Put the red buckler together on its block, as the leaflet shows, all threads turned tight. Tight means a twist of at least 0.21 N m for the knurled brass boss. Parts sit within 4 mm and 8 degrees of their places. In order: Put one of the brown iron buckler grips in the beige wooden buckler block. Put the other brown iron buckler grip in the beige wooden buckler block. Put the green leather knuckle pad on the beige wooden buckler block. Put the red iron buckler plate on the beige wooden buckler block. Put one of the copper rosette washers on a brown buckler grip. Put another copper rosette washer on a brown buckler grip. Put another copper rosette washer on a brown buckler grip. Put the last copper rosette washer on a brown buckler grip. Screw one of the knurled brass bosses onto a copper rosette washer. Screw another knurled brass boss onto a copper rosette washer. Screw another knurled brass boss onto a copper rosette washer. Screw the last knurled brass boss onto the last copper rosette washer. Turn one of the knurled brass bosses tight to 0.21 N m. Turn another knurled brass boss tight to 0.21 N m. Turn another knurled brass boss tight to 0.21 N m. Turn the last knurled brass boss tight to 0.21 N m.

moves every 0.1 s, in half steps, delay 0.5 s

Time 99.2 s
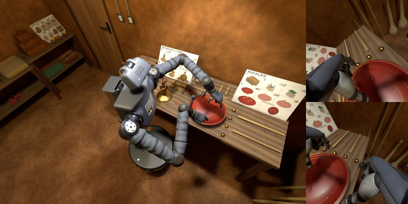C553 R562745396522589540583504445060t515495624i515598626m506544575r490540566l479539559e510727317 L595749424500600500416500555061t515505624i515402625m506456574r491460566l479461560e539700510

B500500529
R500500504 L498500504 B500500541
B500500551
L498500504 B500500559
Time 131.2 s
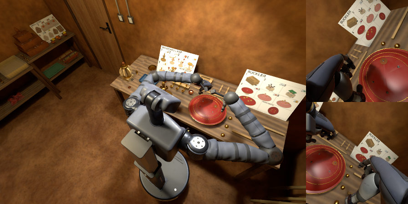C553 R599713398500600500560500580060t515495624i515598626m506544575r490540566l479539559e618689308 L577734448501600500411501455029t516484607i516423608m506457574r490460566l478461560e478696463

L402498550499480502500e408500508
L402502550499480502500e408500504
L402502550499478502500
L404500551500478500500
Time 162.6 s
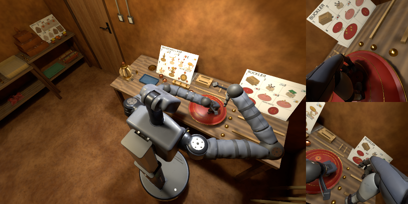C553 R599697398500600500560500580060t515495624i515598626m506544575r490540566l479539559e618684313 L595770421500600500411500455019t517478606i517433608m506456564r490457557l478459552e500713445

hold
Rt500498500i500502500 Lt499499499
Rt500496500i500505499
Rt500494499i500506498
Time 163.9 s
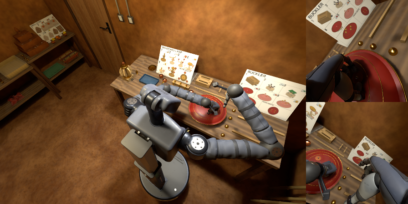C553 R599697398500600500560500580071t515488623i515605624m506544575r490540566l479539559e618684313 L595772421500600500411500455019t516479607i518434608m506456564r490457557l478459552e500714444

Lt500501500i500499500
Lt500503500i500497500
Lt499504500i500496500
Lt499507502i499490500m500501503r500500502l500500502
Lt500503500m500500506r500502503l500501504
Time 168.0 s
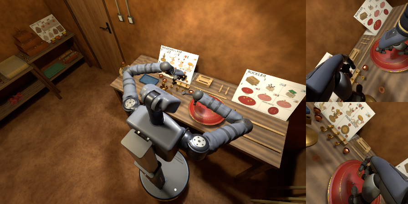C553 R557745434500600499531501595028t517517607i516577607m506544574r490540566l478539560e609705355 L528713457500600500411500455029t516483607i517423608m506456574r490460566l479461560e431686469

R442566550500486500500
R444562549502488501500
R449556543502490501500
R458548538502490501500e456516528
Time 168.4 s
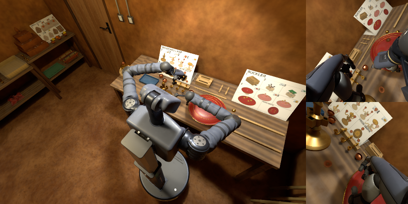C553 R544760446500600500521500598028t517517607i516577607m506544574r490540566l478539560e600713366 L528713457500600500411500455029t516483607i517423608m506456574r490460566l479461560e431686469

R469538530502492501500
R479526521502496501500
R490512508
R497502501
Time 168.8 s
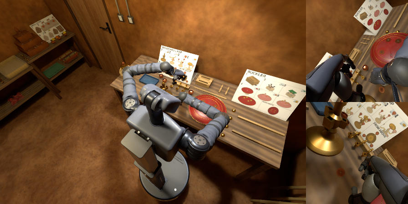C553 R531774457500600499511501599028t517517607i516577607m506544574r490540566l478539560e589720375 L528713457500600500411500455029t516483607i517423608m506456574r490460566l479461560e431686469

hold
hold
hold
R500510500
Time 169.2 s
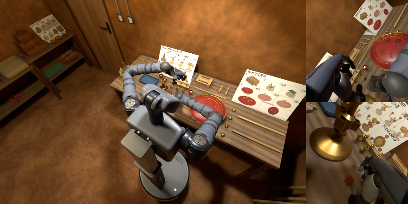C553 R524781462500600500506500600028t517517607i516577607m506544574r490540566l478539560e581723380 L528713457500600500411500455029t516483607i517423608m506456574r490460566l479461560e431686469

R500522500
R500530500
R502532501
R500532500
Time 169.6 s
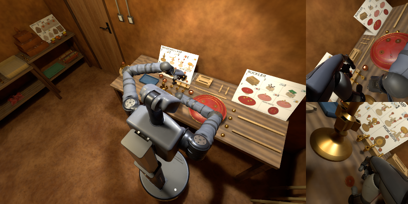C553 R524781462500600500507500600028t517517607i516577607m506544574r490540566l478539560e580724380 L528713457500600500411500455029t516483607i517423608m506456574r490460566l479461560e431686469

R500528500
R500522500
R500516500500498500500
R500508500
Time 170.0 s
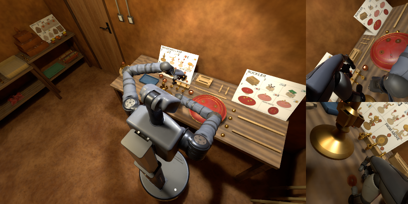C553 R525786462500600500507500600028t517517607i516577607m506544574r490540566l478539560e579726380 L528713457500600500411500455029t516483607i517423608m506456574r490460566l479461560e431686469

hold
Rt499499500
Rt500504500i500496501
Rt500505500
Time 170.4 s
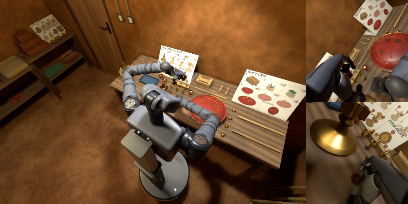C553 R524791463500600500506500600028t517517607i516577607m506544574r490540566l478539560e577729379 L528713457500600500411500455029t516483607i517423608m506456574r490460566l479461560e431686469

Ri500495501
Rt501503500i501495500
L500498500
Rt500502500i500495501
Ri500496501
Ri500496501
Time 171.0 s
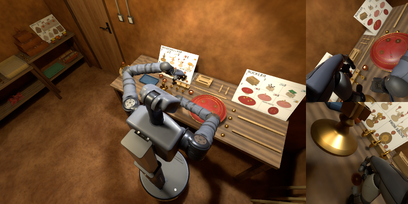C553 R524791463500600500506500600025t516519607i516575607m506544574r490540566l478539560e577729379 L528713457500600500411500455029t516483607i517423608m506456574r490460566l479461560e431686469

Rt500499500i500499500
Rt500502499i500498499m500500498r500500498l501500499
Rt500503499i500497499m500500497r500500497l501500497
Rt500504499m500500497
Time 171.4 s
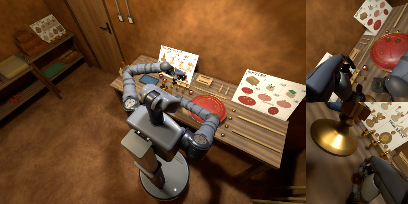C553 R524792463500600500506500600019t517522606i517570607m506544574r490540566l478539560e577729379 L528712457500600500411500455029t516483607i517423608m506456574r490460566l479461560e431686469

Ri500496499m500500497r500500497l501500497
Ri501495499m500500497r500500497l500500498
Rm500500497l500500498
Rm500500497r500500497l500500498
R501498498
R501490498m500500497r500501498l500501498
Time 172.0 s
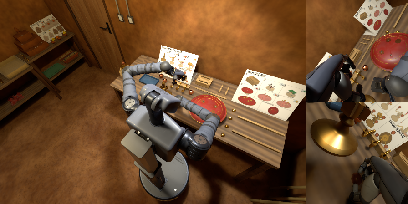C553 R524792463500600500506500600018t517523606i517569607m506544572r490540564l479539557e577729379 L528712457500600500411500455029t516483607i517423608m506456574r490460566l479461560e431686469

R500480500e506486507
R502472501e510482507
R507462494m500501499r500501499l500501499e517480501
R518452489e527476495
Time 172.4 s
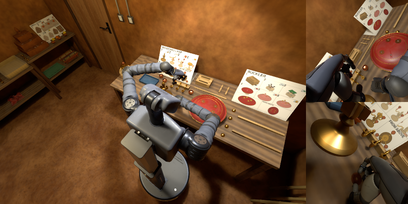C553 R524792463500600500506500600018t517523606i517569607m506544568r490540561l479539555e577729379 L528712457500600500411500455029t516483607i517423608m506456574r490460566l479461560e431686469

R539450478
R559454468r499501499
R574458459
R583458454e570468444 L501500498
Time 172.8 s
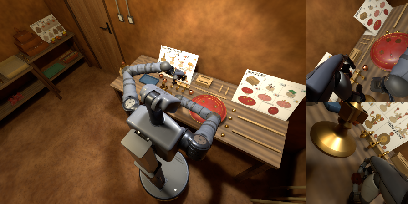C553 R525788462500600500506500600018t517523607i517569608m506544565r490541559l478540553e579727380 L528713457500600500411500455029t516483607i517423608m506456574r490460566l479461560e431686469

R586460452e568464439
R585460453e563464434
R583460453
R583460454
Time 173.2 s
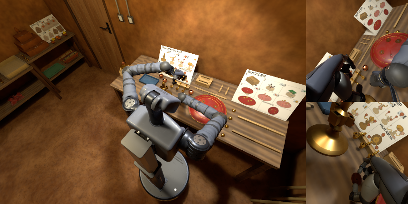C553 R532778458500600500506500600018t517523607i517569608m506545565r490542558l478541552e588722375 L528713457500600500411500455029t516483607i517423608m506456574r490460566l479461560e431686469

R574466459
R564470466
R550476472
R537482477
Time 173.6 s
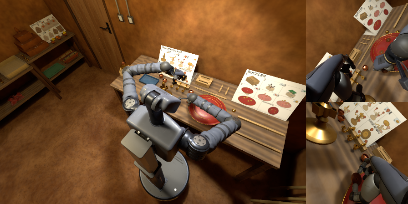C553 R551769448500600500506500600018t517523607i517569608m506545565r490542557l478541552e602715362 L528713457500600500411500455029t516483607i517423608m506456574r490460566l479461560e431686469

R521490488
hold
hold
hold
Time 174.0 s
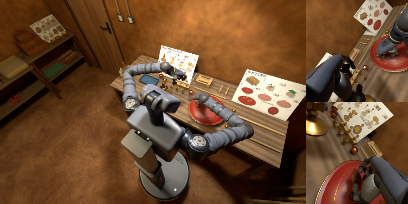C553 R567761439500600500506500600018t517523607i517569608m506545565r490542557l478541552e611709347 L528713457500600500411500455029t516483607i517423608m506456574r490460566l479461560e431686469

R500512500
R500526500e497508501
R500534500e497510503
R500534500
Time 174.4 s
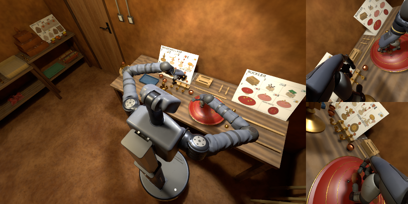C553 R572759436500600500506500600018t517523607i517569608m506545565r490542557l478541552e613707343 L528713457500600500411500455029t516483607i517423608m506456574r490460566l479461560e431686469

R500530500
R498524499
R501516498
R501512498
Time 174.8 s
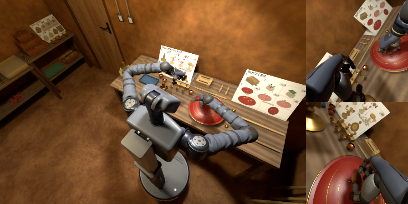C553 R572762436500600500506500600018t517523607i517569608m506545565r490542557l478541552e613708343 L528712457500600500411500455029t516483607i517423608m506456574r490460566l479461560e431686469

R500510500
R500510500
R500508500
R500508500
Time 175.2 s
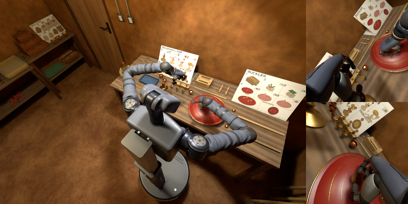C553 R572768436500600500506500600018t517523607i517569608m506545565r490542557l478541552e612711343 L528713457500600500411500455029t516483607i517423608m506456574r490460566l479461560e431686469

hold
hold
hold
Rt500501499i500497499
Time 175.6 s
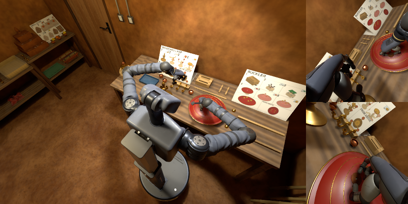C553 R572770436500600500506500600018t517523607i517569608m506545565r490542557l478541552e612712343 L528713457500600500411500455029t516483607i517423608m506456574r490460566l479461560e431686469

Rt500499500i500499500
Rt500498500i500502500
Rt500497500i500503500
Rt499495500i499506500
Rt499495500i499507500m500499504r500499504l500500502
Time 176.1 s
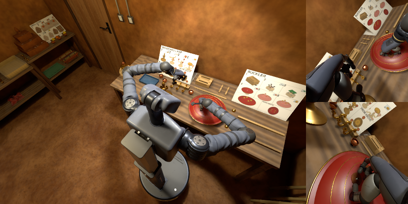C553 R572772436500600500506500600018t517523607i517569608m506545565r490542557l478541552e612713343 L528713457500600500411500455029t516483607i517423608m506456574r490460566l479461560e431686469

Rm500499507l501497503
Rm500499507l501497504
Rm500500505r500500502l501499503
Rm500500503r500500502l500500502
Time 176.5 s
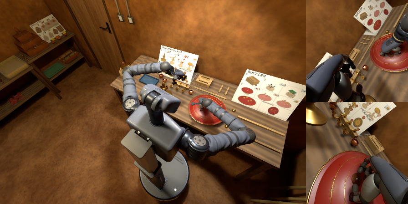C553 R572771436500600500506500600021t517521607i517571608m506545565r490542557l478541552e612713343 L528713457500600500411500455029t516483607i517423608m506456574r490460566l479461560e431686469

R500490500r500500502l500500502
R500472500m500500501r500500502
R500456500r500500502l501500502
R500452500r500500502
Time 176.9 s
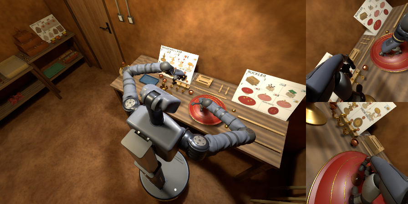C553 R572771436500600500506500600028t516517607i516577608m506543571r490541561l479539555e612713343 L528713457500600500411500455029t516483607i517423608m506456574r490460566l479461560e431686469

R500464500
R500482500r500499501
hold
hold
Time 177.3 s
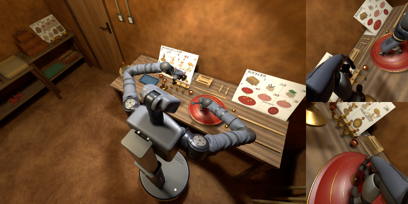C553 R572769436500600500506500600029t516517607i516577608m506543574r490541564l478539558e612711343 L528713457500600500411500455029t516483607i517423608m506456574r490460566l479461560e431686469

hold
Rt501498504i499503505
Rt503491512i498512514
Rt500482516i499522515
